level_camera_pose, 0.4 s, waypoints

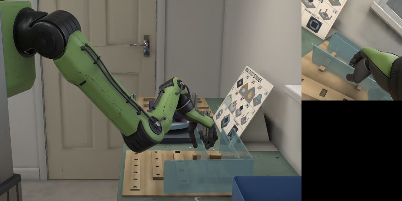R 180 523 1342, 1 100 0, 100 -1 -2, 24, tips 15 27 124, 23 67 125, 6 66 126, -10 40 66. Base. Camera 627, 0 27 96, 100 -1 0
R545631586501600500600499498024t500500500i500500500m500500500r500500500 B500500500

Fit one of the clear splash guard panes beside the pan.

R545631585501600500600499498011t500506500i500491500m500490499
